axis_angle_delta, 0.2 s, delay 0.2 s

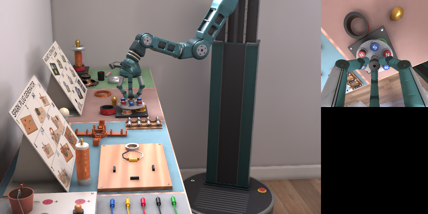R 412 -381 883, 0 0 -100, -79 62 0, 28, tips 0 -23 150, 18 10 151, -21 12 151. Base. Camera 2236 277 1470, -91 -26 -31, -28 96 1

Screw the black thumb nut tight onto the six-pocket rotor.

position: 0.0 0.0 0.0; rotation: 0.00 0.00 1.00 15.8; gripper: 1.2; thumb: 0.0 0.1 0.0; index: -0.2 -0.1 -0.1; middle: 0.3 -0.2 -0.1
base: 0.0 0.0 0.0
